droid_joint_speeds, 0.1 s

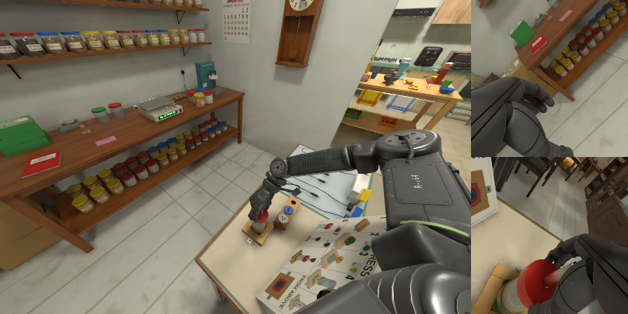R joints 98 60 -130 104 131 -48 -91, 396 -228 130, -1 -1 -100, -29 96 -1, 50, tips 10 5 104, 20 68 105, 6 68 105, -9 36 47, -18 35 42. L joints 107 111 -96 128 66 -74 42, 365 481 318, 0 0 -100, -91 -41 0, 56, tips 13 -5 105, 20 -73 105, 5 -74 105, -8 -34 55, -18 -33 50. Torso joints 805. Base. Camera 131 -28 685, 72 -27 -64, -35 -94 0

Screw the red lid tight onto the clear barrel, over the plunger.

[0.01, 0.01, -0.01, 0.02, -0.01, 0.01, 0.01, 0.56, -0.022, -0.081, 0.032, 0.004, 0.038, 0.016, 0.004, 0.049, 0.018, 0.000, 0.000, 0.000, 0.000, 0.000, 0.000, 0.00, 0.01, 0.00, 0.01, 0.00, 0.00, 0.00, 0.30, 0.000, 0.000, 0.000, 0.000, 0.000, 0.000, 0.000, 0.000, 0.000, 0.000, 0.000, 0.000, 0.000, 0.000, 0.000, 0.001, 0.000, 0.000, 0.00]
